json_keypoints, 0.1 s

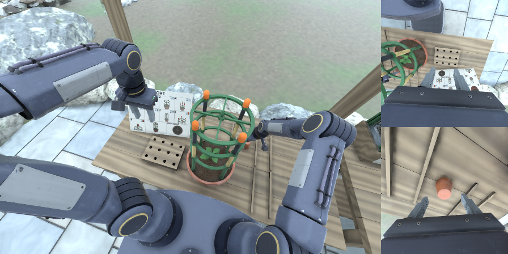R 608 -188 82, 22 13 -97, -50 87 0, 82. L 330 272 479, 0 0 -100, 0 100 0, 46. Base. Camera 43 21 900, 56 16 -81, 28 -96 0
{"right": {"points": [581.5, -204.0, 198.0, 633.8, -232.5, 81.9, 582.9, -143.6, 82.4]}, "left": {"points": [329.9, 272.1, 599.0, 330.0, 304.9, 479.0, 330.0, 239.2, 479.0]}, "base": [0.0, 0.0, 0.000]}

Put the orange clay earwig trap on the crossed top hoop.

{"right": {"points": [581.4, -204.1, 185.1, 633.6, -232.6, 69.0, 582.7, -143.7, 69.5]}, "left": {"points": [330.1, 272.1, 599.0, 330.1, 305.0, 479.0, 330.1, 239.3, 479.0]}}
